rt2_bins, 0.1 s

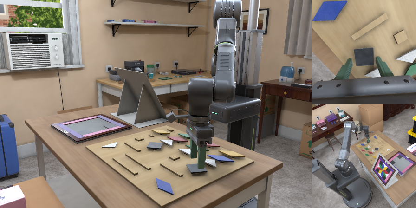R 604 356 50, -1 0 -100, -45 -89 1, 60. Base. Camera 1174 888 428, -59 -77 -25, -80 60 0

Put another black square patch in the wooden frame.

0 128 128 128 128 128 128 115 128 128 128
